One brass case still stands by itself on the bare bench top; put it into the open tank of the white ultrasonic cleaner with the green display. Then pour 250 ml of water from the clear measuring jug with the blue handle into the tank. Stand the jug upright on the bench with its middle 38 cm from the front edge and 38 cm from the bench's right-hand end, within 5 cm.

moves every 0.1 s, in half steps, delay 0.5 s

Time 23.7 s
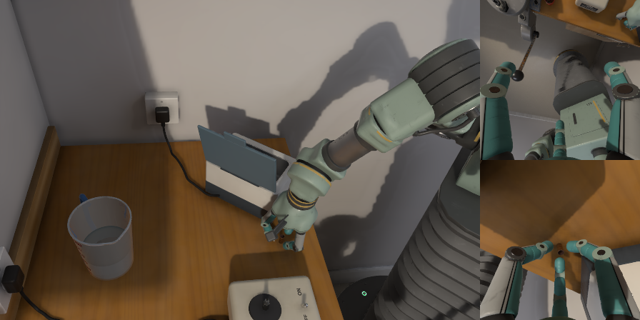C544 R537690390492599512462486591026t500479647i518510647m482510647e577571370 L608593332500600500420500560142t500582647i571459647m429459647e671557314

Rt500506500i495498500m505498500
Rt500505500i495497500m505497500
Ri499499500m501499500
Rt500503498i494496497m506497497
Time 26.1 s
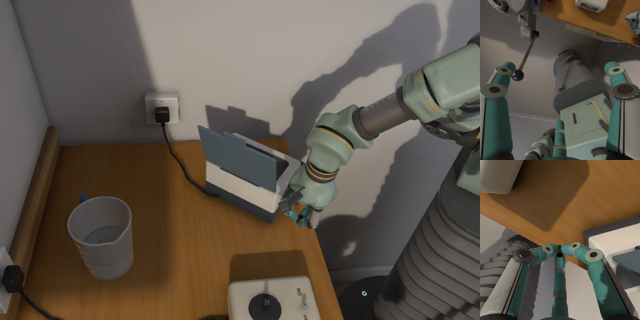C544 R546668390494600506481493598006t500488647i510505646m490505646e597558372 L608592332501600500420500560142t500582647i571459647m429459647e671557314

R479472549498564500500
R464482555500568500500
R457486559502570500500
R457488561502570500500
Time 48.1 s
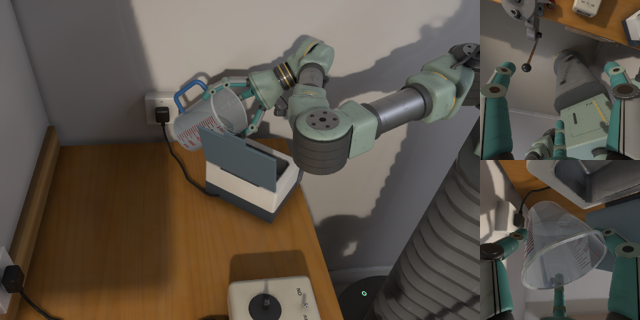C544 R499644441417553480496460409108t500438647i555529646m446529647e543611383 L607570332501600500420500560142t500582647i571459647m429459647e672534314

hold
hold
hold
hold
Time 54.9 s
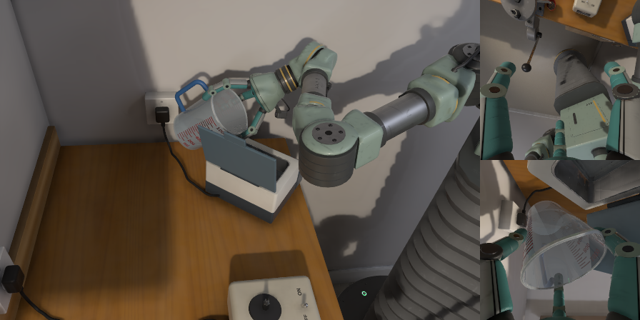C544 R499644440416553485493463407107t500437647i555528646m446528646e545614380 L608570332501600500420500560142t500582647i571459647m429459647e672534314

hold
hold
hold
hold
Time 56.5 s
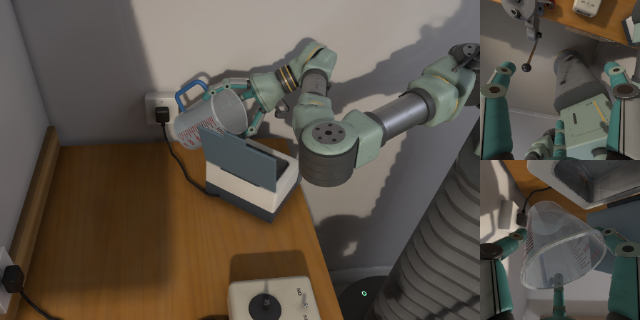C544 R499644440416552485493463407107t500437647i555528646m446528646e545615380 L608570332501600500420500560142t500582647i571459647m429459647e672534314

hold
hold
hold
hold
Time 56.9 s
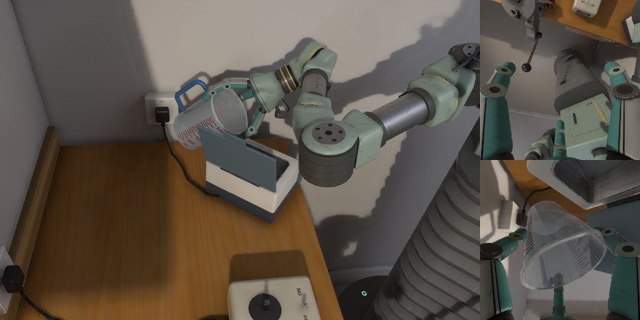C544 R499644440416552485493463407107t500437647i555528646m446528646e545615380 L608570332501600500420500560142t500582647i571459647m429459647e672534314

hold
hold
hold
hold
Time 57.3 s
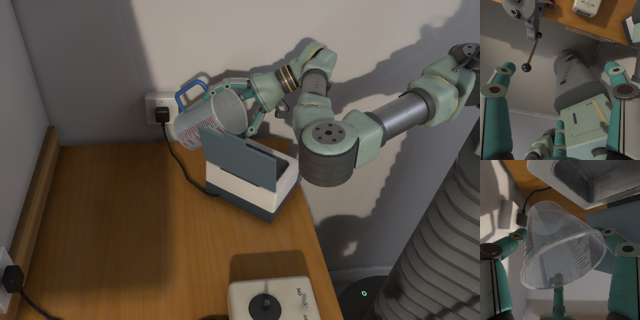C544 R499644440416552485493463407107t500437647i555528646m446528646e545615380 L608570332501600500420500560142t500582647i571459647m429459647e672534314

hold
hold
hold
hold
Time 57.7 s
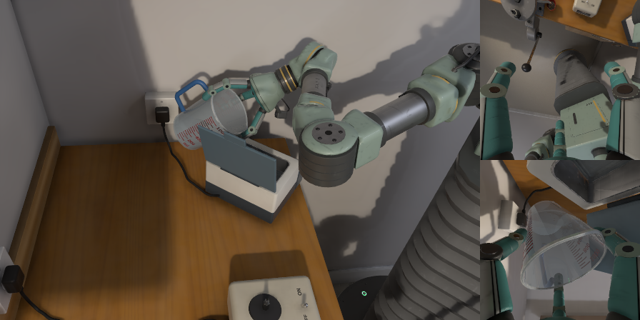C544 R499644440416552485493463407107t500437647i555528646m446528646e545615380 L608570332501600500420500560142t500582647i571459647m429459647e672534314

hold
hold
hold
R500486500500502498500
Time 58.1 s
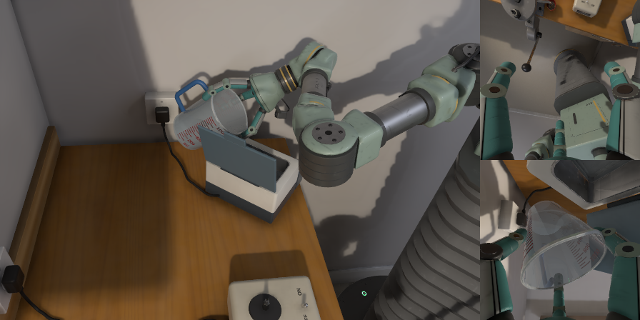C544 R499644440416552485493463407107t500437647i555528646m446528646e545615380 L608570332501600500420500560142t500582647i571459647m429459647e672534314

R494476499499504496500
R482458497497508491500
R470442495496512487500
R457420492493516483500
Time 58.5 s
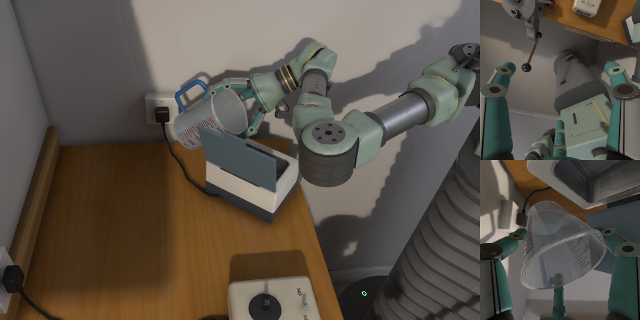C544 R499644440416552485493463407107t500437647i555528646m446528646e545615380 L608570332501600500420500560142t500582647i571459647m429459647e672534314

R449406491492520478500
R443396488492522478500
R442396484492524478500
R446406470491524480500
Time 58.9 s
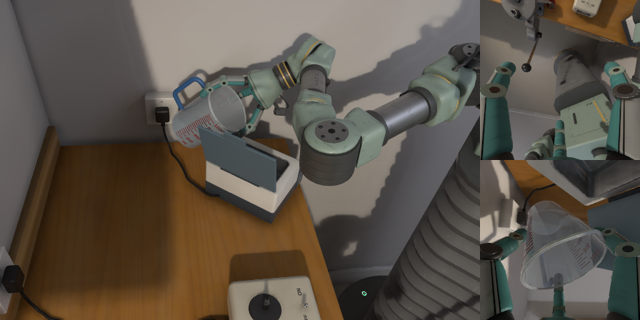C544 R496640440418556487488462408107t500437647i555528646m446528646e546610378 L607570332501600500420500560142t500582647i571459647m429459647e672534314

R453420453489524484500
R462440430488522490500
R471456412485522493500
R478470395484520497500
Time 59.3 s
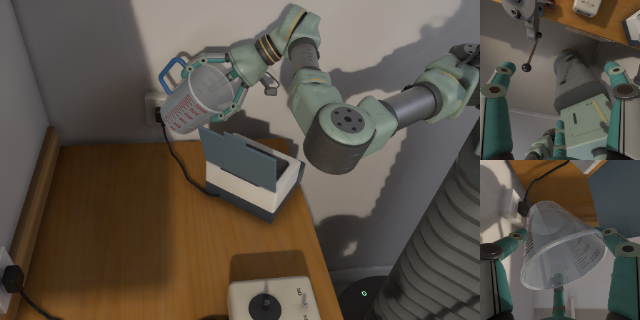C544 R487625438426566494472461412107t500437647i555528646m446528646e547600376 L607570332501600500420500560142t500582647i571459647m429459647e672534314

R480478385484520499500
R482482381486520502500
R482486381486520502500
R483494387484520499500
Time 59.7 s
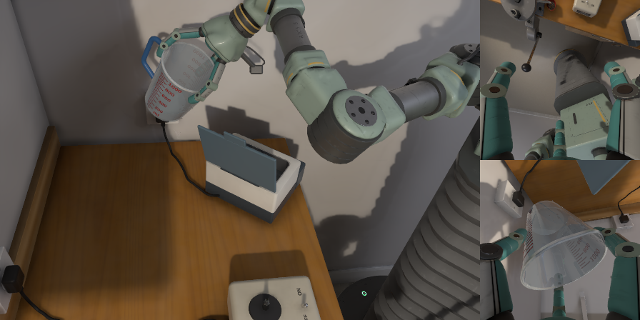C544 R478612429432574499456459420107t500437647i555528646m446528646e549597373 L607570332501600500420500560142t500582647i571459647m429459647e672534314

R484504396484518497500t500533497m544479490
R487522414485514493500
R490540429485510491500
R491566446486508487500
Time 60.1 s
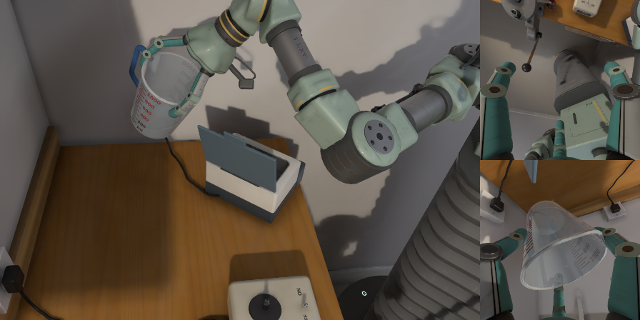C544 R473609409434575501446453430107t500437647i555528646m446528646e555603366 L608570332500600500420500560142t500582647i571459647m429459647e672534314

R494586456487506483500
R492602466485504479500
R493606470485502479500
R493608470485502479500
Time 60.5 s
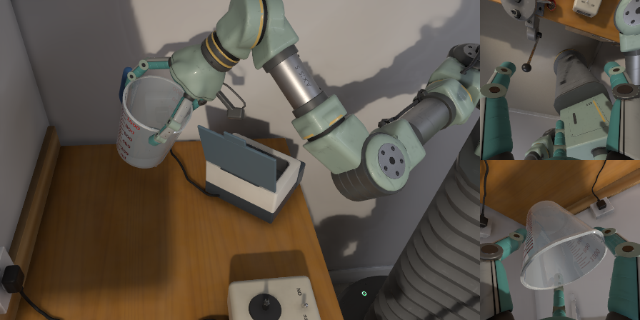C544 R470612391436577502437449441107t500437647i555528646m446528646e558608364 L608570332500600500420500560142t500582647i571459647m429459647e672534314

R495608471485502479500
R497602473487502481500
R496594477489502484500
R499582482490500488500
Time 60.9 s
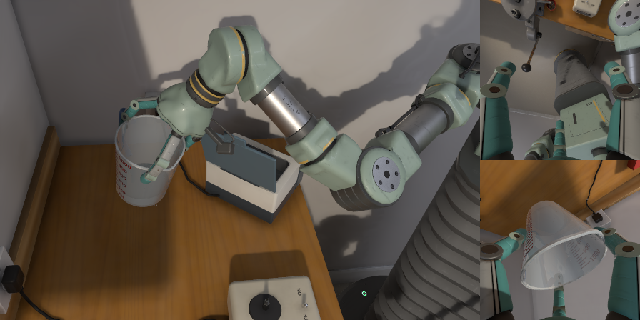C544 R468628383445583497430452448107t500437647i555528646m446528646e557616365 L608570332500600500420500560142t500582647i571459647m429459647e672534314

R500570488494500491500
R503554494
R504542499
R504528501
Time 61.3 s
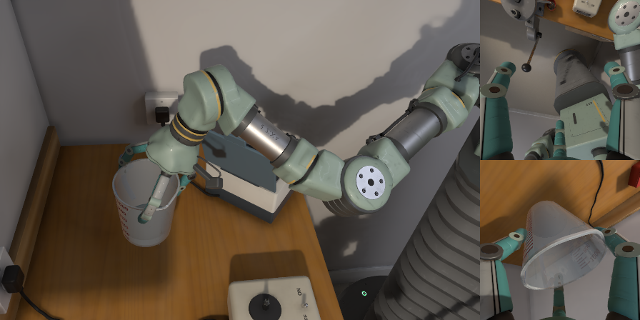C544 R467648377456589490423457453107t500437647i555528646m446528646e556624369 L607570332500600500420500560142t500582647i571459647m429459647e672534314

R504522501
R504512501
R504508501
R504502503
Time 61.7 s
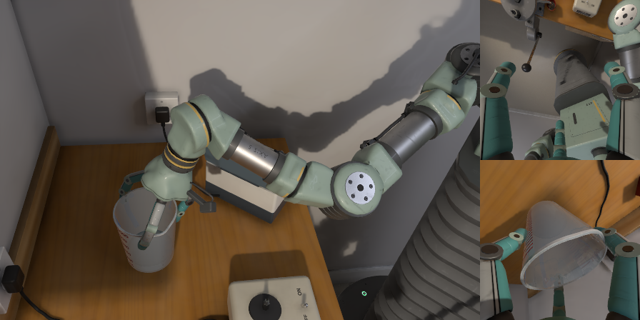C544 R466662375461591487421460455107t500437647i555528646m446528646e556629371 L607570332501600500420500560142t500582647i571459647m429459647e672534314

R506500501
hold
hold
R504494501
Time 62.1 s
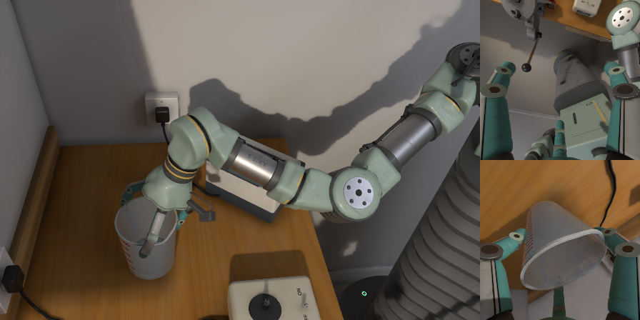C544 R466666375461591487421459455107t500437647i555528646m446528646e556632372 L608570332500600500420500560142t500582647i571459647m429459647e672534314

hold
hold
hold
hold
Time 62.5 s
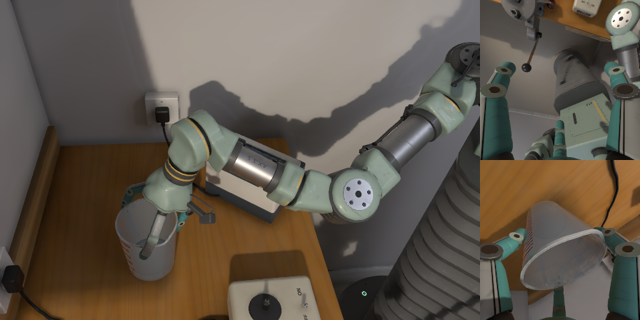C544 R466667375461591487421459455107t500437647i555528646m446528646e557632372 L607570332501600500420500560142t500582647i571459647m429459647e672534314

R504498501498500500500t500525499i465482495m534483495
Rt500508500i488494500m512494500
Rt500499500i501500500m499500500
Rt500498500i502501500m499501500
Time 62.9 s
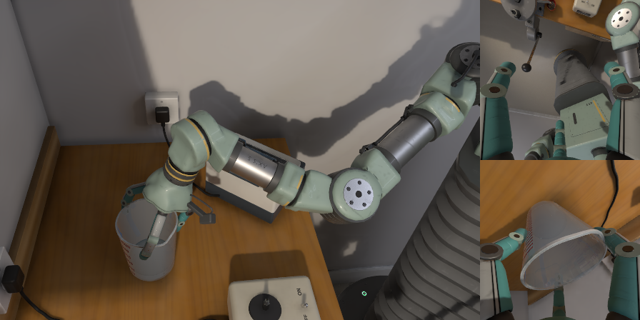C544 R466667375461591487421459455107t500437647i555528646m446528646e557632372 L608570332501600500420500560142t500582647i571459647m429459647e672534314

R504496501t500497500i502501500m498502500
Rt500497500i503502500m498502500
Rt500490499i509507500m491507500
Rt500484499i514510500m485511500
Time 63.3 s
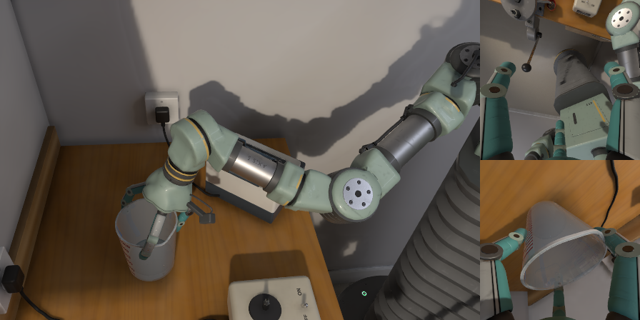C544 R466667375461591486421459455109t500436647i555529646m445528646e556632372 L608570332500600500420500560142t500582647i571459647m429459647e672534314

Rt500487500m488509500
Ri505505500
hold
hold
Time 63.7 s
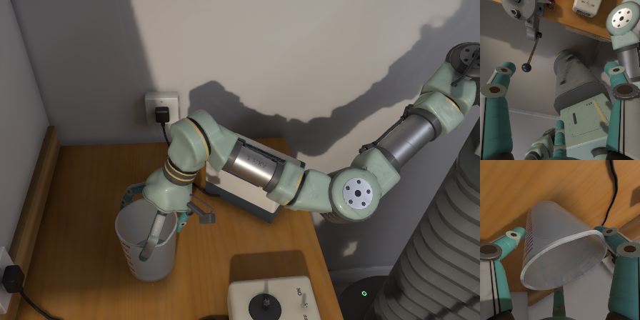C544 R466667375461591486421459455117t500432647i559531646m442530646e556632372 L608570332500600500420500560142t500582647i571459647m429459647e672534314

hold
Rm501501500
hold
hold
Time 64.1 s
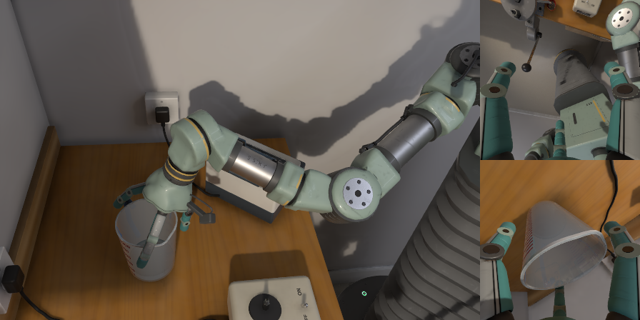C544 R466667375461591486421459455142t500417646i572541646m428540646e556632372 L608570332500600500420500560142t500582647i571459647m429459647e672534314

R506490503
R509482504
R515468505
R519456505
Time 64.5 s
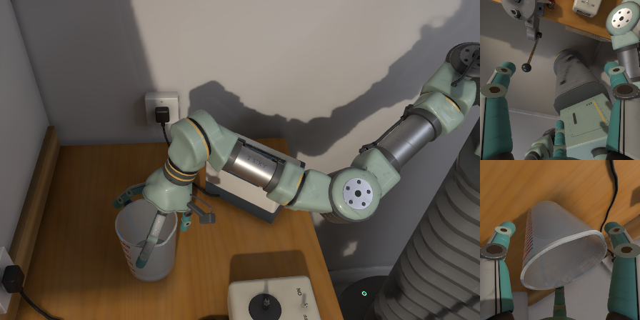C544 R466667375461591486421459455142t500417646i571541646m429541646e556632372 L608570332500600500420500560142t500582647i571459647m429459647e672534314

R525442508
R529432509
R529424509
R529420509
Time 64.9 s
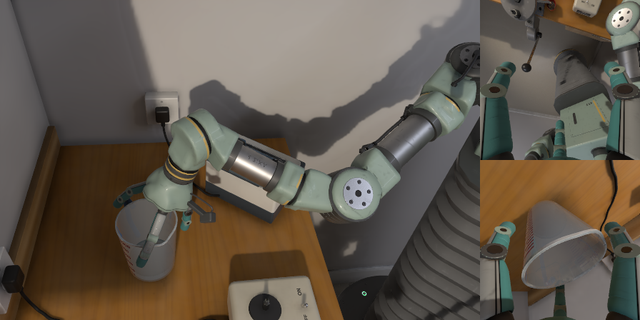C544 R467666375461591486421459455142t500417646i571541646m429541646e557631371 L607570332501600500420500560142t500582647i571459647m429459647e672534314

R525420508
R521424506
R517430505
R513440504
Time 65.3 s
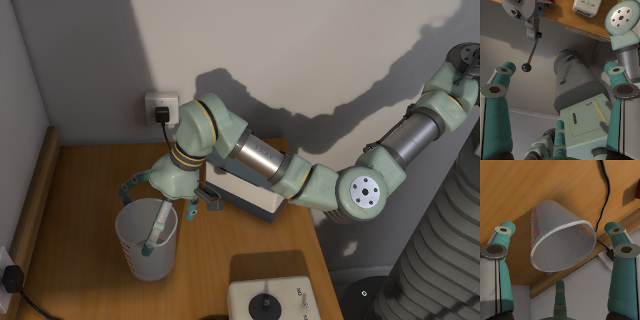C544 R470656376461591486421459455142t500417646i571541646m429541646e558626368 L608570332501600500420500560142t500582647i571459647m429459647e672534314

R511454504
R508468501
hold
R504490501
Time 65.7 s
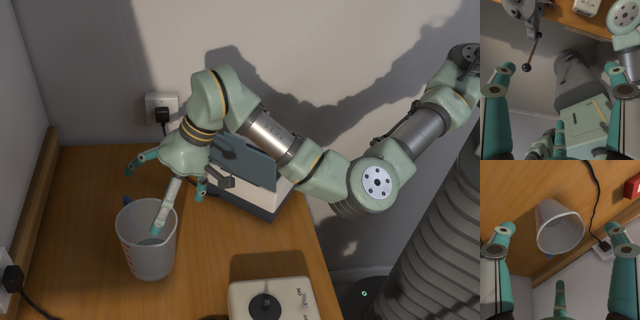C544 R474643377461591486421459455142t500417646i571541646m429541646e558617365 L608570332500600500420500560142t500582647i571459647m429459647e671534314

hold
hold
hold
hold
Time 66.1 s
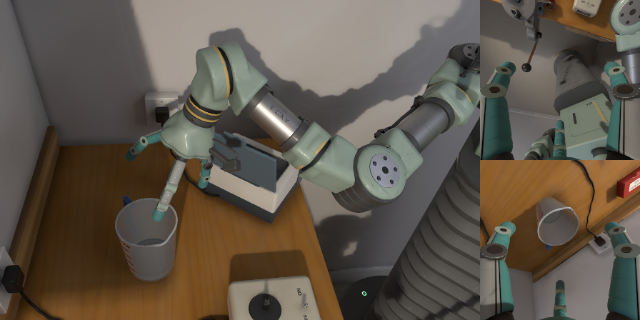C544 R475636378461591486421459455142t500418646i571541646m429541646e558612364 L608570332500600500420500560142t500582647i571459647m429459647e671534314

hold
hold
hold
hold
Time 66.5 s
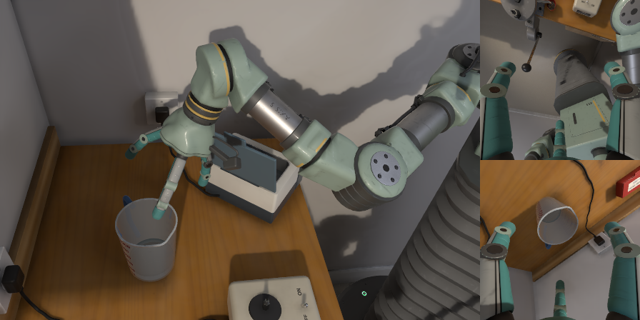C544 R475635378461591486421459455142t500418646i571541646m429541646e558612364 L607570332501600500420500560142t500582647i571459647m429459647e671534314

hold
hold
hold
hold
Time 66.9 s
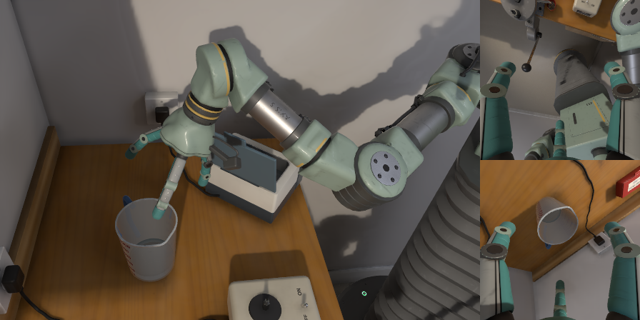C544 R475635378461591486421459455142t500417646i571541646m429541646e558612364 L608570332500600500420500560142t500582647i571459647m429459647e671534314

hold
hold
hold
hold
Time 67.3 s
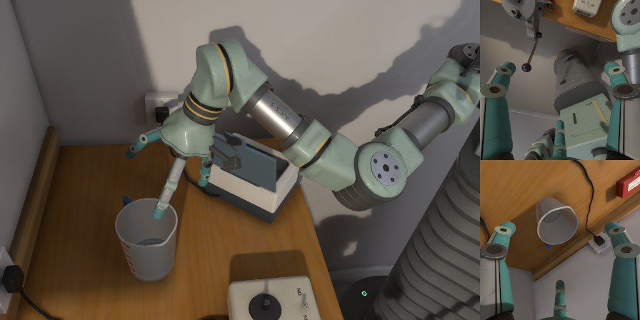C544 R475635378461591486421459455142t500418646i571541646m429541646e558612364 L608570332500600500420500560142t500582647i571459647m429459647e671534314

hold
hold
hold
hold
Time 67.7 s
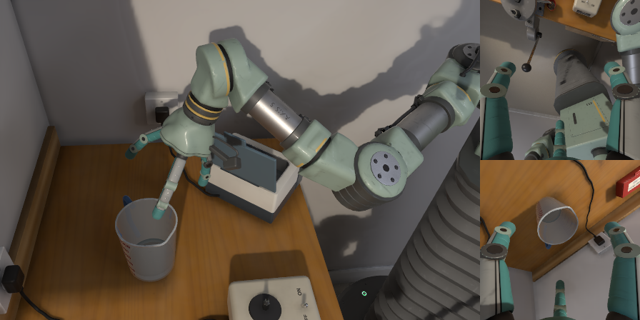C544 R475635378461591486421459455142t500417646i571541646m429541646e558612364 L608570332500600500420500560142t500582647i571459647m429459647e671534314

done
